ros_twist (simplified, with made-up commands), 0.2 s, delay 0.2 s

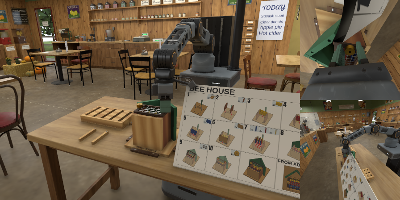R 682 69 172, 0 0 -100, 86 51 0, 33. Base. Camera 1347 435 468, -79 -52 -33, -54 84 -3

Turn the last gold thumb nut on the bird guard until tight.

twist: {linear: {x: 0.000, y: 0.000, z: 0.000}, angular: {x: 0.00, y: 0.00, z: 0.53}}
gripper: {position: 0.016}
cmd_vel: {linear: {x: 0.000, y: 0.000}, angular: {z: 0.00}}
